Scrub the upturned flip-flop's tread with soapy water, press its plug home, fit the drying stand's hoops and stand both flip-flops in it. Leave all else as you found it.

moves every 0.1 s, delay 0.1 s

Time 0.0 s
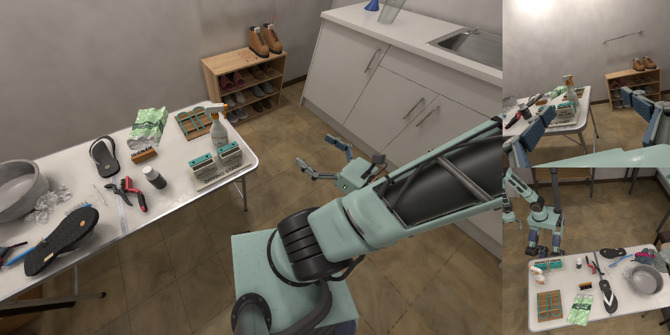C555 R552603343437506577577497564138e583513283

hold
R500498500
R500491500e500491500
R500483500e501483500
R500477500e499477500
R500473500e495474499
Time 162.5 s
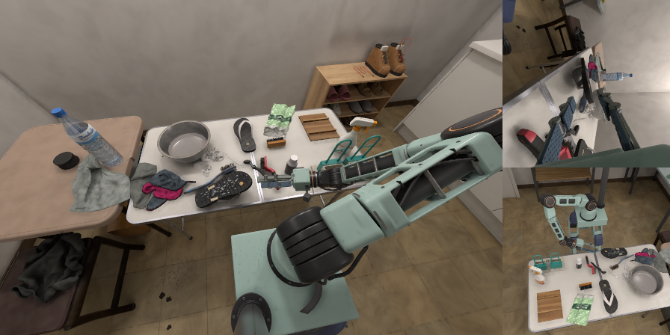C555 R514654338405528509471405490052e608555305

R477505503500500500494
R478505502
R481505502
R487504501
R493502501
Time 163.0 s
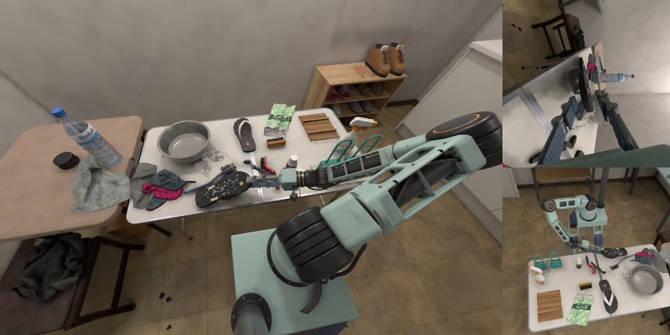C555 R502656340404528509471405490045e608562309

R497501501
R499500500
hold
R501500500500500500460
R501500500500500500460
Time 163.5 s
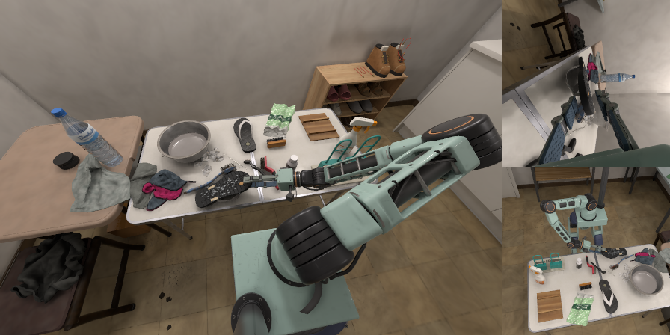C555 R501657340405528509471405490045e608562309

R500500500500500500460
R500500500500500500464
hold
hold
hold
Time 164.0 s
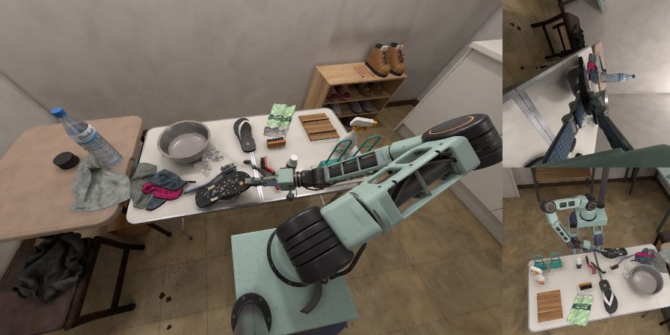C555 R501657340405528509471405490015e608562309

hold
hold
hold
R500490500
R500479500
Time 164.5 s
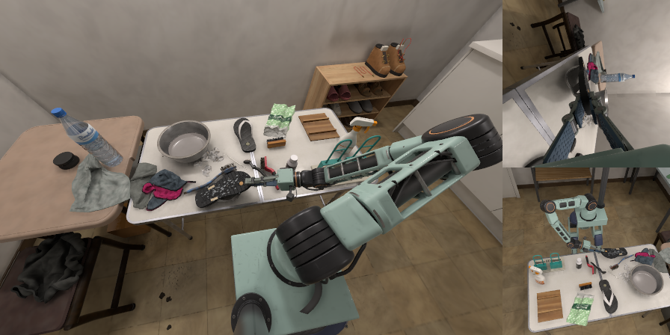C555 R501656340405528509471405490014e608561309

R503470501499500500500
R509466503498500499500
R524469507495501495500
R537473510491502491500
R545474511489503488500
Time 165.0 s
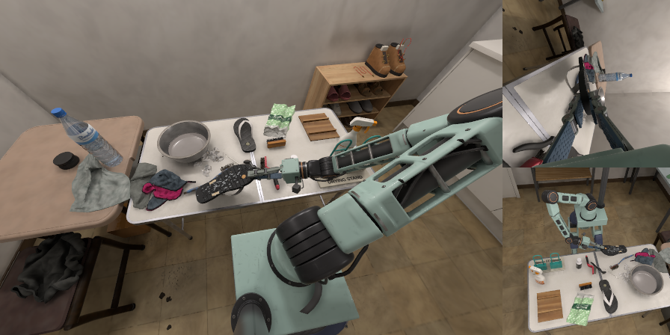C555 R509641342407536508463407496014e597534302

R544474510488504486500
R544473508488506485500
R545472506488508484500
R546471505488510483500
R546472504488511482500
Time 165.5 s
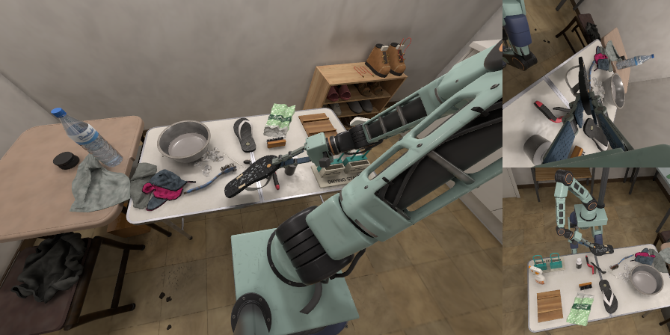C555 R533626346423563507439424521014e570508292

R545473503489512482500
R547473503490514482500
R548472503491516481500
R549473502491517481500
R548474502493518481500
